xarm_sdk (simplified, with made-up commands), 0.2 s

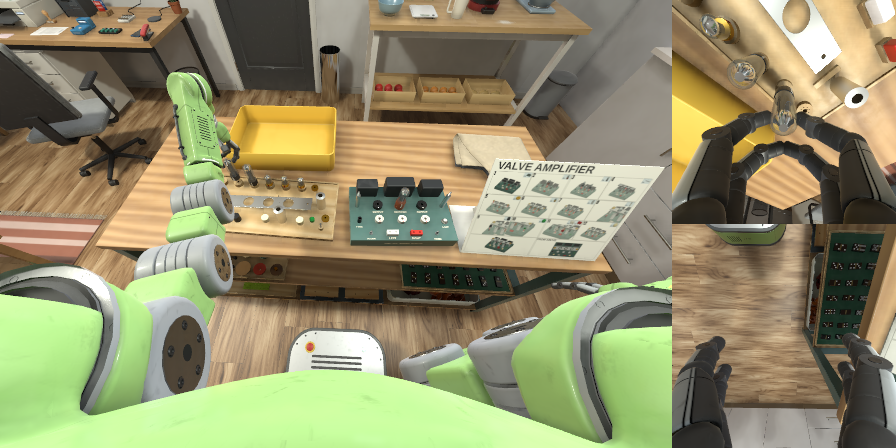R 217 -594 869, 0 0 -100, 100 3 0, 126, tips 18 -74 147, 18 74 147, -18 74 147, -18 -74 147. L 682 415 905, 13 12 -98, -67 74 0, 22, tips 18 18 146, 18 -20 146, -18 -5 141, -18 5 141. Base. Camera 101 2 1459, 51 2 -86, 4 -100 0
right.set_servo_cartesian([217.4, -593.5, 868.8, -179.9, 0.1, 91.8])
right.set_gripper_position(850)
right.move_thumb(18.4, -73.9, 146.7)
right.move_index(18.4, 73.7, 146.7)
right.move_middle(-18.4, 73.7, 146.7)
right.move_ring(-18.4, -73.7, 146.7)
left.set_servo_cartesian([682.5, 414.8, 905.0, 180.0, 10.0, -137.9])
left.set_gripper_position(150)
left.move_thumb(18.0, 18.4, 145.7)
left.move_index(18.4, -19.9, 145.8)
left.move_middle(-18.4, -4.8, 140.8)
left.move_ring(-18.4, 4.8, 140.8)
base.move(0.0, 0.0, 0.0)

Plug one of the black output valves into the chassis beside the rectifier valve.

right.move_index(18.4, 73.6, 146.7)
right.move_middle(-18.4, 73.6, 146.7)
right.move_ring(-18.4, -73.6, 146.7)
left.set_servo_cartesian([682.8, 414.6, 925.2, 179.9, 9.8, -137.9])
left.set_gripper_position(53)
left.move_thumb(18.0, -14.0, 128.8)
left.move_index(18.4, 25.1, 117.9)
left.move_middle(-18.4, 22.9, 122.4)
left.move_ring(-18.4, -22.9, 122.4)
base.move(0.0, -0.1, 0.0)
